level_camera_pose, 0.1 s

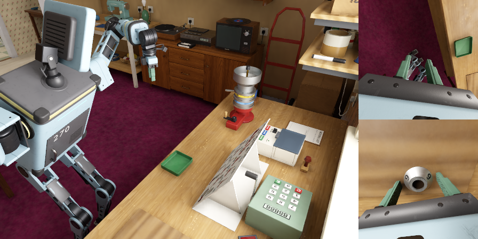R -408 907 252, 0 100 0, -41 0 -91, 83. L -162 585 1213, 0 100 0, 35 0 -94, 36. Base. Camera 1687, -2 58 81, 100 3 0
R398727313500600500459500409083 L460646553500600500535500406036 B500500500

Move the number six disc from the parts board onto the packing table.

R398727313499600500459499409056
